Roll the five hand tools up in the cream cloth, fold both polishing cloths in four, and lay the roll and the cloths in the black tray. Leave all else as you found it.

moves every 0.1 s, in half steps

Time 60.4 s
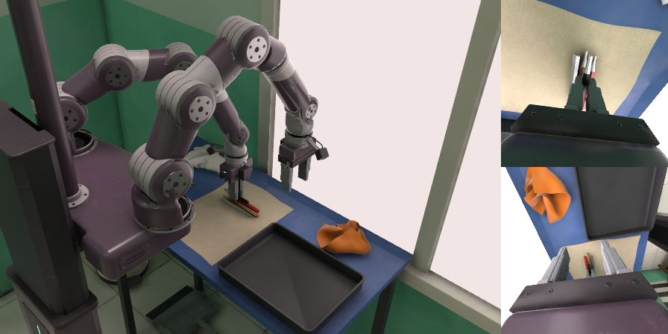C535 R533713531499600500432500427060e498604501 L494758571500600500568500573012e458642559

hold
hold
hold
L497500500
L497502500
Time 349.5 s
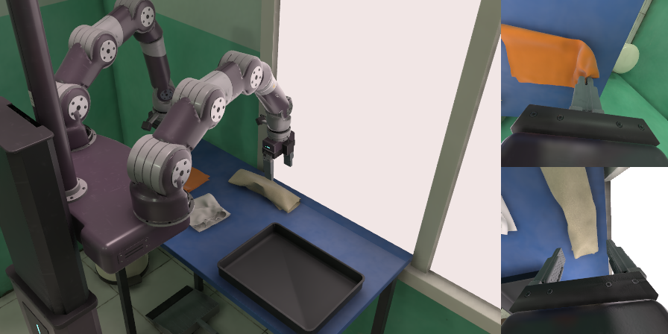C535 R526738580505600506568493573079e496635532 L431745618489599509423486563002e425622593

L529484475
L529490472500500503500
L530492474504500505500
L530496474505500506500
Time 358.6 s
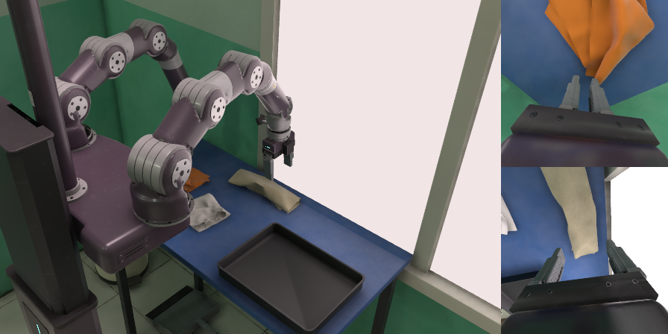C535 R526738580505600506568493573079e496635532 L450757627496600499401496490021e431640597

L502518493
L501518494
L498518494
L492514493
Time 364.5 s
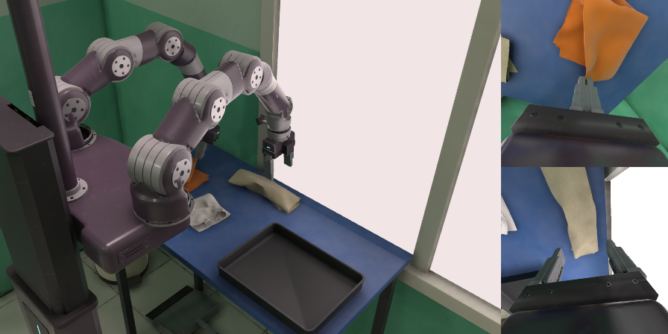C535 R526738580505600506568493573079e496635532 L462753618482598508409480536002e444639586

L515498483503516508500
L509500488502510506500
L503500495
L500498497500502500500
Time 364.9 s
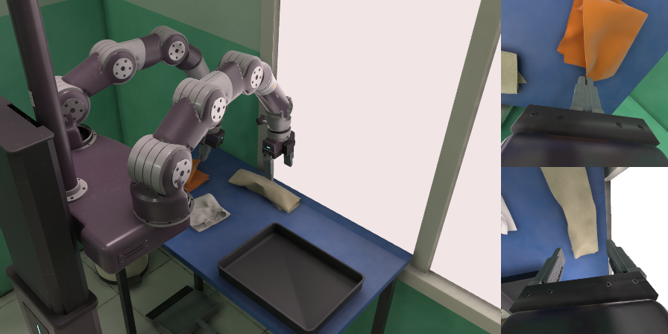C535 R526738580505600506568493573079e496635532 L464753616478597511413475544002e447640584

hold
L499498498
hold
hold
L501500494501502502500
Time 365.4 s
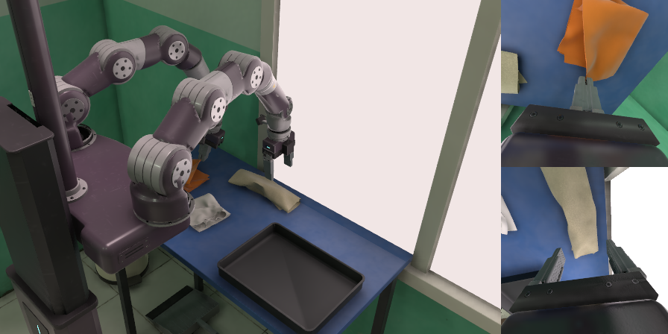C535 R526738580505600506568493573079e496635532 L464753616478597511414476544002e447640584

L503502490502506503500
L505504486505510506500
L506508482506514511500
L508510478507516512500
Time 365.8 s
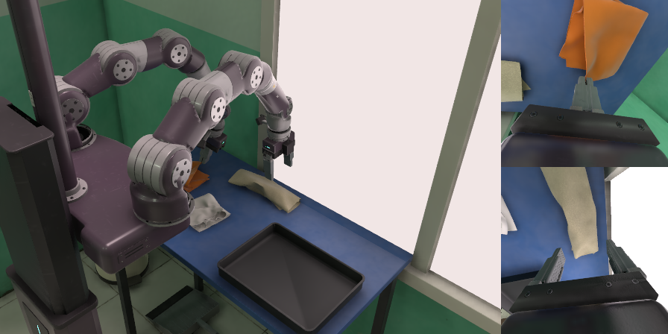C535 R526738580505600506568493573079e496635532 L466754613475595515418470549002e450642581

L509510475507516512500
L507514477509514511500
L506516478507510509500
L507516479506508508500
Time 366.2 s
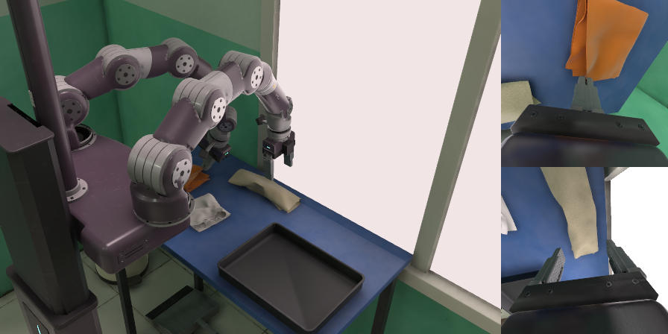C535 R526738580505600506568493573079e496635532 L468758609469592524426461555002e454646575

L505516481505508506500
L503512485504506505500
L503506490
L499502496
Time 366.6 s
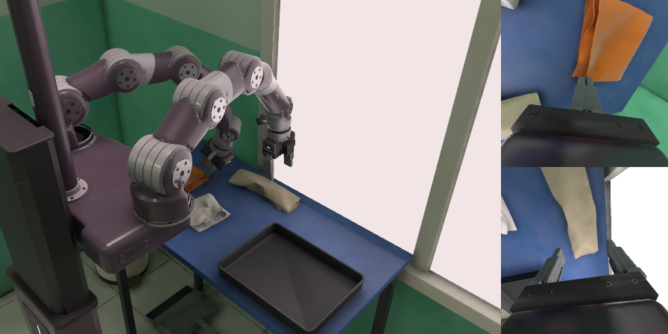C535 R526738580505600506568493573079e496635532 L469761606466590527430457557002e457649572

hold
hold
hold
L499498498501500502500
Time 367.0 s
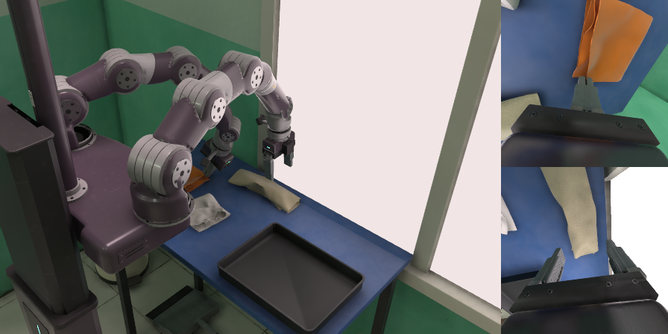C535 R526738580505600506568493573079e496635532 L469761606466590527430457557002e457649572

L499498498501500502510
L497496500500500500507
L496494501500500500504
L497490500
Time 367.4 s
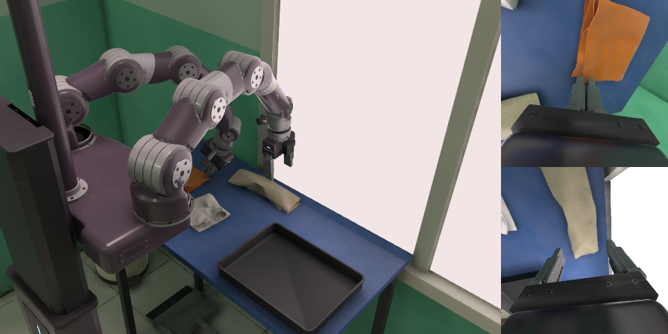C535 R526738580505600506568493573079e496635532 L468760606466590527430456556015e457649572

L500486497500500500510
L505484493
L508486491
L508486491
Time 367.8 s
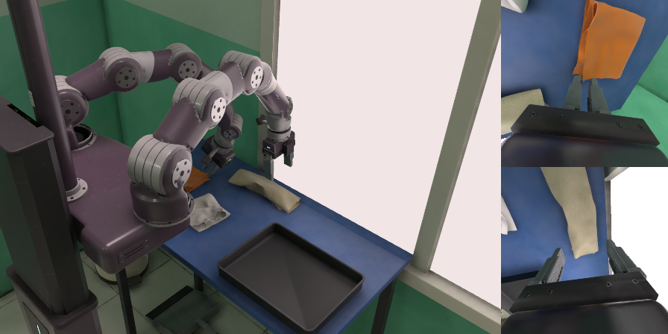C535 R526738580505600506568493573079e496635532 L470757605466590527430456556017e457647571

L507484489
L505482491499500498500
L503482490498500497503
L500484490496500495500
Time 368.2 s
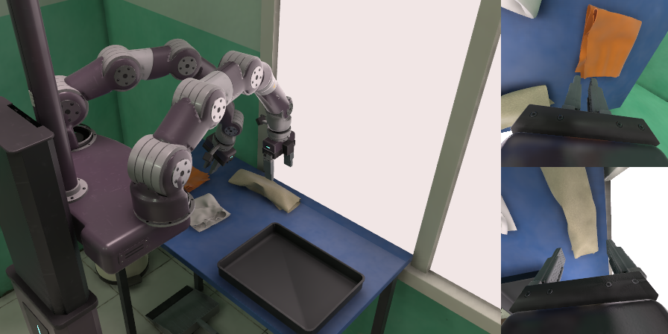C535 R526738580505600506568493573079e496635532 L471754603467591526429458557017e457644570

L501482492496500495504
L498482491496500495500
L498482491496500495505
L498482491496500495500
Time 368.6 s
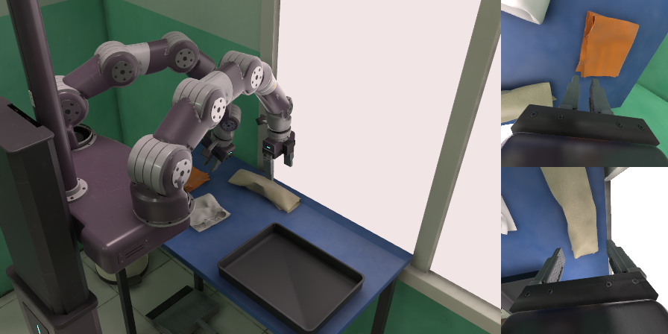C535 R526738580505600506568493573079e496635532 L471751601470592524428462558022e456639570

L500482490496500495500
L500482490496500495500
L498482491496500495500
L499482493496500495500
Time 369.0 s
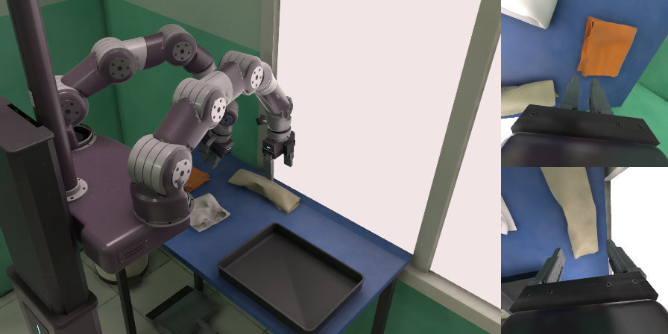C535 R526738580505600506568493573079e496635532 L471747600474594522427467559022e454634569

L499484493
L498488494497500500500
L499492496497500500500
L500494497499500498500
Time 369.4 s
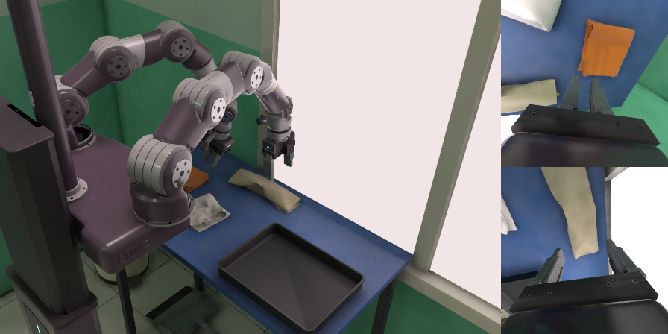C535 R526738580505600506568493573079e496635532 L472745599475595520426468560022e453631569

hold
hold
R499498498499500498503 L497498500500500500503
R496500501 L491498502499500498500
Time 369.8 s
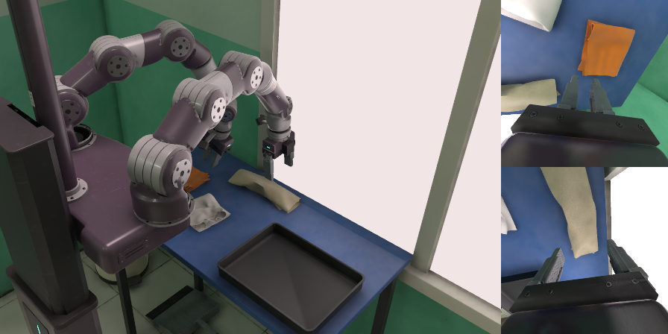C535 R526738580505600505568493573082e496635533 L471745599476595520426469560025e453631569

R492504503498500501503 L482498504498500497500
R489510509 L471498508495500494500
R485514514498500501503 L459496512493500491503
R485516517497500502500 L450494514491498489500
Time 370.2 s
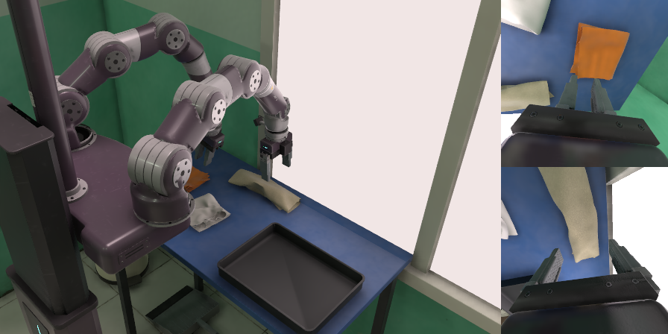C535 R524741583504600504568495573087e495638534 L464744601481597515425476561028e449628573

R484518515497500502503 L450494514491498489500
R485518517498500501500 L451498515491500489500
R485518517497498502503 L451502515491500489504
R484518515 L452506517490500487500
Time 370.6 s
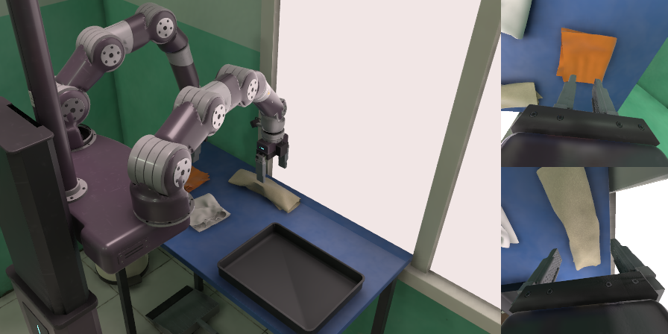C535 R521745587502600501567498574093e494645537 L454745605490599508423487562032e441623580

R485520514498500504500 L454512516490500487500
R487520513 L454516516490500487500
R490522510 L457518516490498487503
R493524508 L457518516490498487500
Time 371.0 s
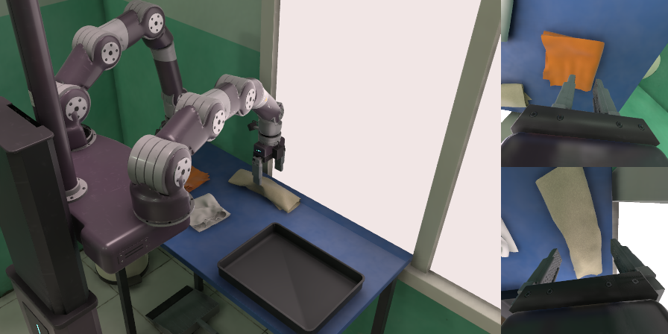C535 R518751590500600500567500574093e493653539 L444749609500600500422500562035e432624589

R495524504 L462516517491500489500
R496518501 L470510511494500492500
R499512498 L481506505496500495500
hold
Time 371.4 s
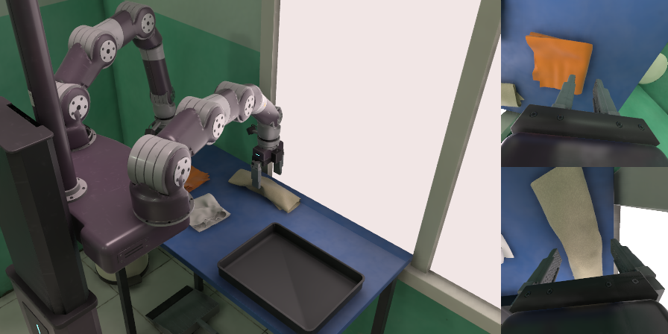C535 R518754591500600500567500574093e492658539 L439751611505600496422507562035e425627595

L499498498
hold
hold
hold
R498502497
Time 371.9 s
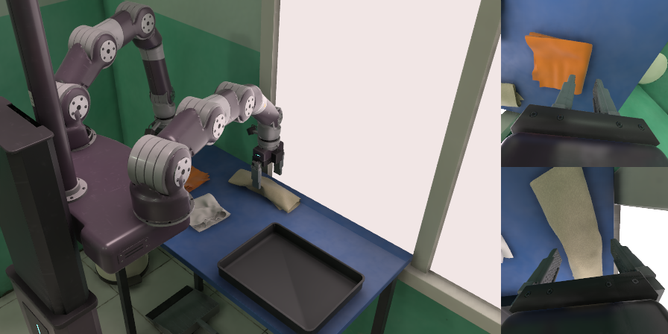C535 R518754591500600500567500574093e492658539 L439751611505600496422507562035e425627595

R498506497
R499508496
R499508496500498500500
R499508496
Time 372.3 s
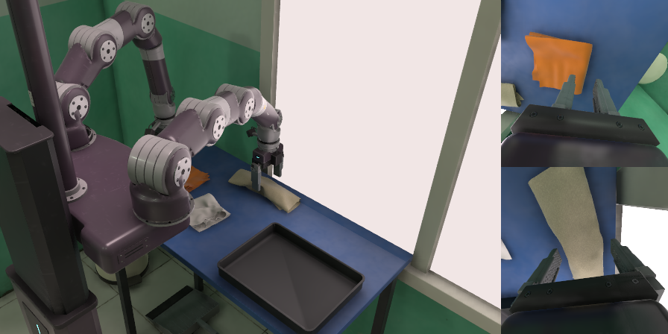C535 R518757590500600500567500574093e492660539 L439751611505600496422507562035e425627595

R498508497
R498510497
R499510496
R499508496
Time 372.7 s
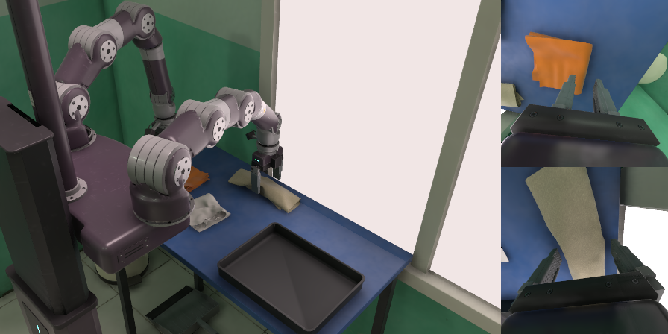C535 R517759590500600500567500574093e492662539 L439751611505600496422507562035e425627595

R499508496
R498510497
R499510498
R500508497
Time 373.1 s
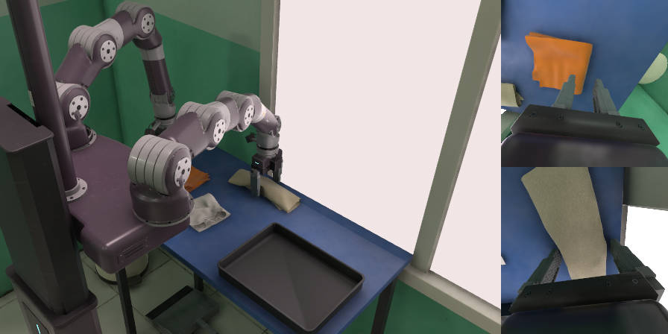C535 R517761590500600500567500574093e492665539 L439751611505600496422507562035e425627595

R499508496
R499506496
R499504496
hold
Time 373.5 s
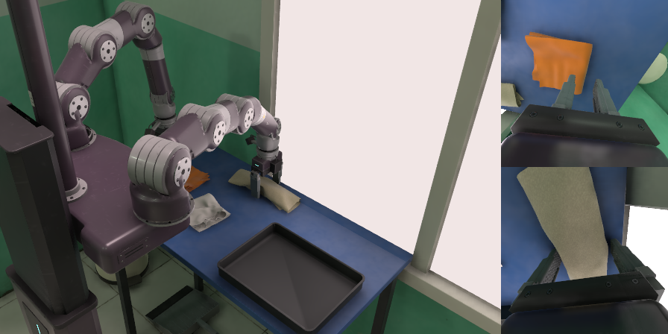C535 R517763590500600500567500574093e492666539 L439751611505600496422507562035e425627595

hold
hold
R499498498500500500495
hold
R499498496500500500495
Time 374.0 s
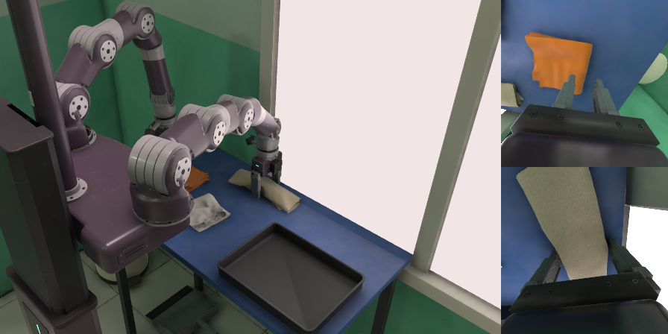C535 R517763590500600500567500574088e492667539 L439751611505600496422507562035e425627595

R499498496
R500498497500500500495
hold
R499498496500500500497
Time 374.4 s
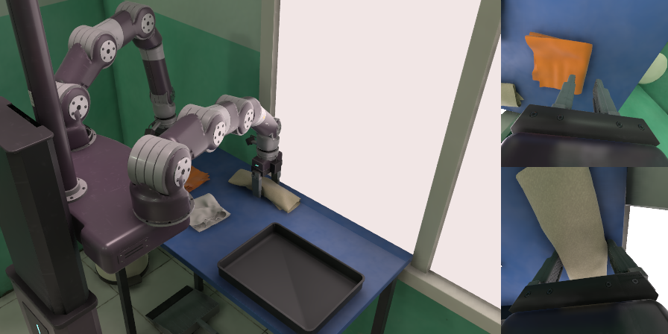C535 R517764590500600499567500574081e492667539 L439751611505600496422507562035e425627595

hold
R498498497500500500495
hold
R500498497500500500495
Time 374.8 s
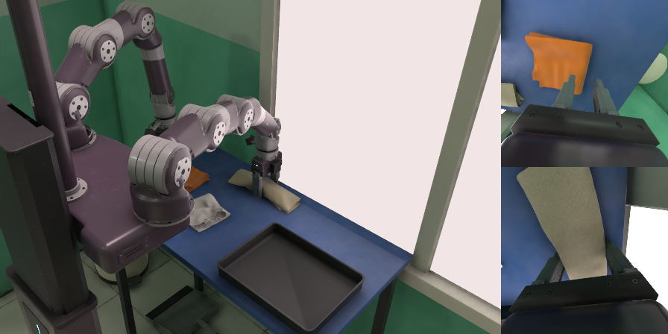C535 R517764590500600499567500574073e492667539 L439751611505600496422507562035e425627595

R500498497500500500497
R500498497500500500495
hold
hold
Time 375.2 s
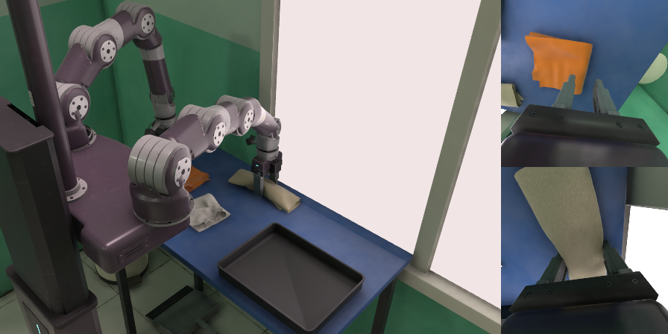C535 R517764590500600499567501574063e492667539 L439751611505600496422507562035e425627595

R498496497503500500497
hold
R499498496500500500500
hold
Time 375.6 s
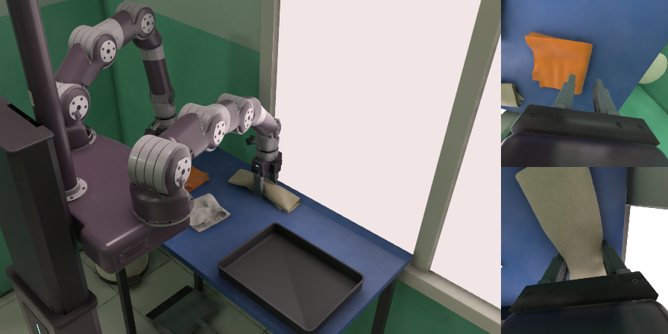C535 R517763590500600500567500574060e492666539 L439751611505600496422507562035e425627595

R500498497500500500495
hold
R499498498500500500497
hold
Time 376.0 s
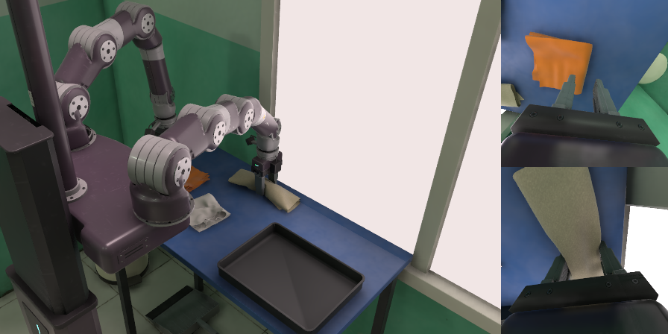C535 R517763590500600500567500574052e492667539 L439751611505600496422507562035e425627595

R499498496
R499498496
R499498496500500500495
hold
